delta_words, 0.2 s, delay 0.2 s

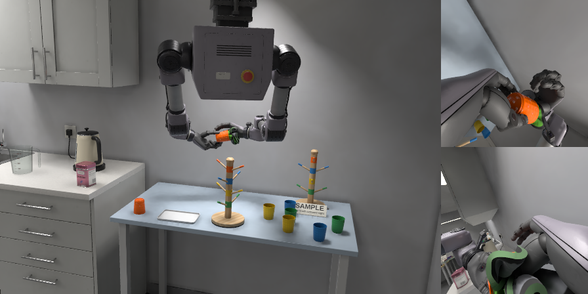R 5 394 2088, -93 33 -18, -31 -40 87, 54, tips 16 14 125, 24 82 125, 5 82 125, -11 40 66, -27 38 60. L 4 412 2051, 96 -25 -15, -29 -85 -45, 42, tips 19 -17 125, 23 -75 125, 5 -73 125, -12 -43 56, -28 -40 51. Base. Camera 1568, 1 22 98, 100 -3 0

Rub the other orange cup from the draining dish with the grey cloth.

R right 5 down 35 tipnear 44 cw 8 tipleft 6 close 14t497505499i500500500m500500500r500500499l500500499 L right 3 up 2 near 2 tipaway 16 ccw 3 tipright 2 close 15t499467491i499518496m500515495r500500500l500500500 B500500500
